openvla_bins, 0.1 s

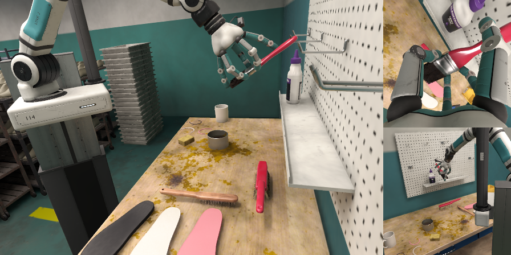R 175 -176 712, 66 72 21, -18 42 -89, 52, tips 0 -32 146, 89 -29 145, 21 29 146, -20 28 146, -89 -29 145. Camera 550, -10 -91 -39

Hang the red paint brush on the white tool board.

132 133 129 125 133 117 60 128 128 128 128 128 128 128 128 128 128 128 128 128 128 128
